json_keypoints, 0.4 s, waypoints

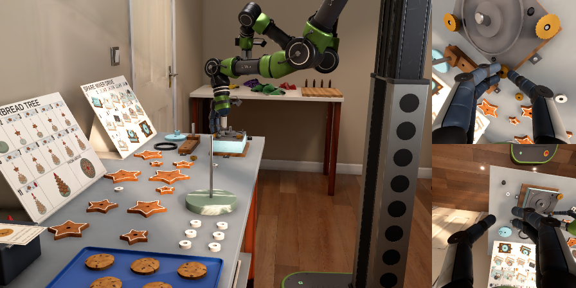R 412 -294 1150, 3 -1 -100, -11 99 -2, 27, tips 0 -23 145, 12 21 146, -12 21 146. L 514 -52 941, 14 -28 -95, -44 84 -31, 10, tips 0 14 146, 12 -14 147, -12 -14 147. Base. Camera 445 1555 1302, 4 -97 -25, -100 -5 1
{"right": {"points": [409.0, -292.7, 1270.0, 414.8, -317.4, 1150.4, 409.7, -271.1, 1149.7], "thumb": [0.0, -22.7, 145.3], "index": [11.5, 21.0, 146.3], "middle": [-11.5, 21.0, 146.5]}, "left": {"points": [497.8, -18.2, 1054.7, 507.6, -38.8, 936.0, 521.1, -64.4, 945.4], "thumb": [0.0, 13.8, 145.6], "index": [11.5, -13.9, 147.4], "middle": [-11.5, -13.5, 147.2]}, "base": [0.0, 0.0, 0.000]}

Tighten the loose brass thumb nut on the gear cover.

{"right": {"points": [408.7, -293.2, 1269.9, 414.6, -318.0, 1150.3, 409.5, -271.3, 1149.6], "thumb": [0.0, -22.9, 145.4], "index": [11.5, 21.1, 146.2], "middle": [-11.5, 20.6, 146.2]}, "left": {"points": [542.0, -23.7, 1055.2, 526.1, -44.7, 937.7, 514.7, -60.0, 943.7], "thumb": [0.0, 1.9, 141.0], "index": [11.5, -4.3, 143.5], "middle": [-11.5, -3.5, 143.1]}, "base": [0.0, -0.2, 0.000]}
